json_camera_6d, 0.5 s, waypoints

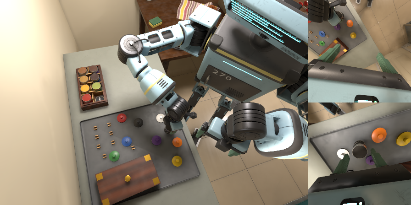R 81 117 920, -8 45 89, 29 87 -41, 64. L 204 137 611, -8 45 89, 86 49 -17, 110. Base. Camera 946, 8 -45 -89
{"right": {"position": [0.081, 0.117, 0.920], "rotation": [0.955, -0.222, 0.197, 0.285, 0.867, -0.408], "gripper": 0.064}, "left": {"position": [0.204, 0.137, 0.611], "rotation": [0.509, -0.749, 0.424, 0.857, 0.489, -0.165], "gripper": 0.110}, "base": [0.000, 0.000, 0.000]}

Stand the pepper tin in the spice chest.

{"right": {"position": [0.080, 0.126, 0.936], "rotation": [0.955, -0.223, 0.196, 0.286, 0.867, -0.409], "gripper": 0.024}, "left": {"position": [0.204, 0.137, 0.611], "rotation": [0.509, -0.749, 0.424, 0.856, 0.489, -0.165], "gripper": 0.110}, "base": [0.000, 0.000, 0.000]}
